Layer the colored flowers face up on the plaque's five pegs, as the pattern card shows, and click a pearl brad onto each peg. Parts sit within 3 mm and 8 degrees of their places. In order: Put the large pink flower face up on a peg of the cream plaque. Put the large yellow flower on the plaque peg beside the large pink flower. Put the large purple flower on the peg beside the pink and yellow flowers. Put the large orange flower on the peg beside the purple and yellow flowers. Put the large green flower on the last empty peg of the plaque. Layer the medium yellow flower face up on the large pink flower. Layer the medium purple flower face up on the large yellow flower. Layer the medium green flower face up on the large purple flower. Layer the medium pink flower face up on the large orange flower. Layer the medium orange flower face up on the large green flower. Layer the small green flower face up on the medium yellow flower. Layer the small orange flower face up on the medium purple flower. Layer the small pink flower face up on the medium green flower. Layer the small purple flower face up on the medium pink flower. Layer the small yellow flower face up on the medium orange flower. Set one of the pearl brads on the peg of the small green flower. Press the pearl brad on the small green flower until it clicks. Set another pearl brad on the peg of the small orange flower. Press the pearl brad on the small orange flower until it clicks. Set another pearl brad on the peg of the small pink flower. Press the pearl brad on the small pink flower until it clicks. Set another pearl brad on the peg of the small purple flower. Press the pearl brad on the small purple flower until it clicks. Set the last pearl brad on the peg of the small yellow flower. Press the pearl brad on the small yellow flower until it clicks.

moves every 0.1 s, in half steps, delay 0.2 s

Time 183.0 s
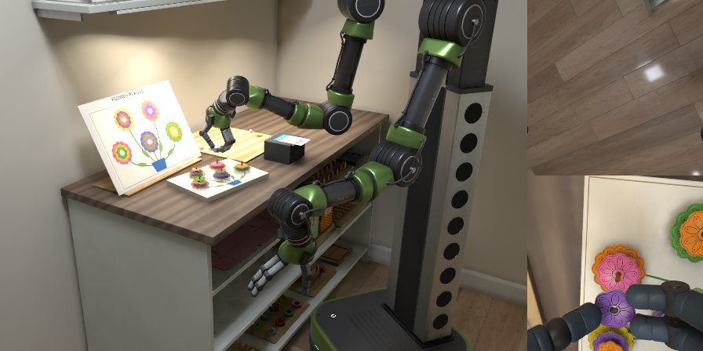C522 R461660696493600504586508449017t500482629i512515631m488517631e560632704 L514691536466594499585531542126t500575645i512426647m488426647e586626582

R506524507t500502499
R505520505m500499500
R503520503
R501518502
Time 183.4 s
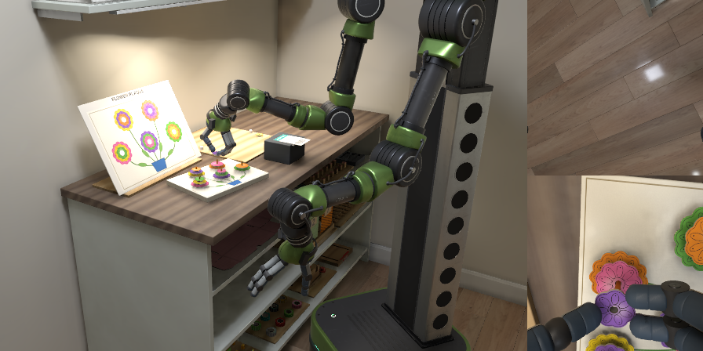C522 R461665697493600504585508449017t500482630i512515631m488517631e562633705 L514691536466594499585531542126t500575645i512426647m488426647e586626582

R500518500
R500524500
R502530499
R502524501
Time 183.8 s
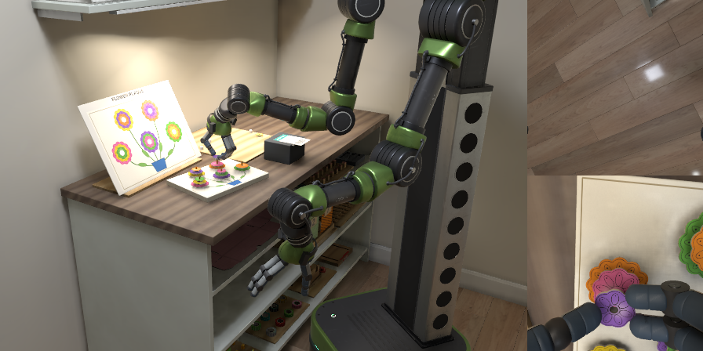C522 R461668697493600504585508449017t500482630i512515631m488517631e563633705 L514691536466594499585531542126t500575645i512426647m488426647e586626582

R502514501
hold
hold
hold
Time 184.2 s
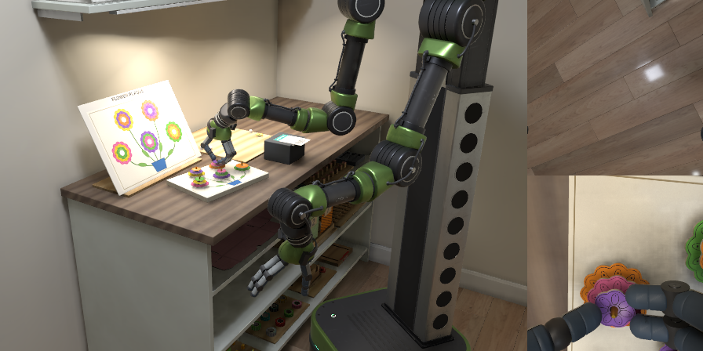C522 R461672697493600504585508449017t500482630i512515631m488517631e564633705 L514691536466594499585531542126t500575645i512426647m488426647e586626582

hold
hold
R502500499
hold
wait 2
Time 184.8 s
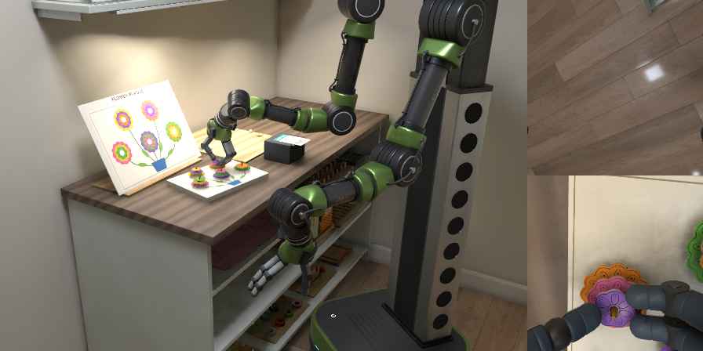C522 R461672697493600504585508449017t500482630i512515631m488517631e564633705 L514691536466594499585531542126t500575645i512426647m488426647e586626582

Rt500501500i500499500
R502498501t500500501i500500501m500500501
R502494501t500498500i500502500m500502500
R502488501t500497500i500503500m500503500
R501472504500504500500t500494500i500507500m500506500
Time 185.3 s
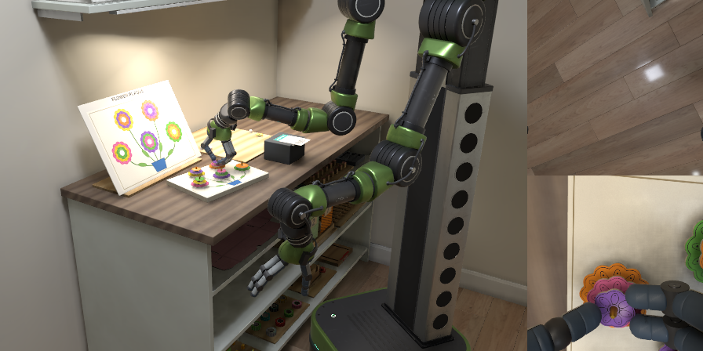C522 R462672697493600504585508449018t500482630i512516631m488517631e564633705 L514691536466594499585531542126t500575645i512426647m488426647e586626582

R503456510500508500500i500506500m500505500
R511446540500520500500
R521444575499532498500
R531452612499540498500
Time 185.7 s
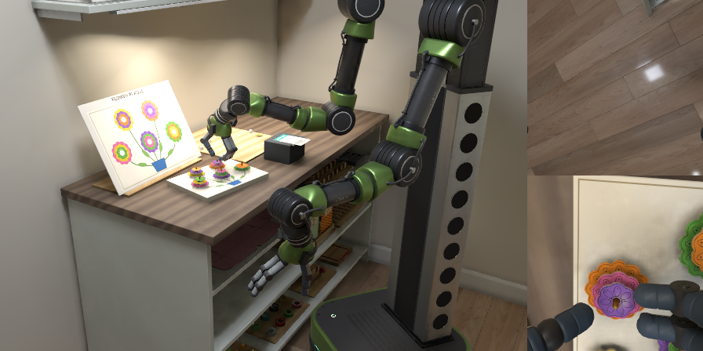C522 R462666699493600504583508445029t500476630i512522631m488522631e563633705 L514691536466594499585531542126t500575645i512426647m488426647e586626582

R540462636497544497500
R546476651498542499500
R549484654499540498500
R552494656499536498500
